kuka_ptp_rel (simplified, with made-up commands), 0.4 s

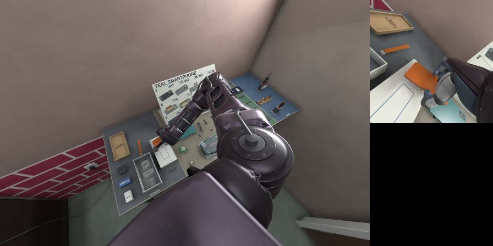R joints 68 47 -124 113 7 -64 115, 414 -171 66, 0 0 -100, 99 -14 0, 26, tips 13 13 91, 13 67 92, 6 37 54, -8 35 48, -18 34 44. Torso joints 802. Base. Camera 102 -47 708, 40 -38 -83, -69 -72 0

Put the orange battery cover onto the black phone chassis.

PTP_REL {A1 0.00, A2 -0.07, A3 0.01, A4 0.03, A5 0.04, A6 -0.12, A7 -0.01}
GRIP(11.2)
SET_base({forward -0.4, left -52.6, turn_left -2.24})
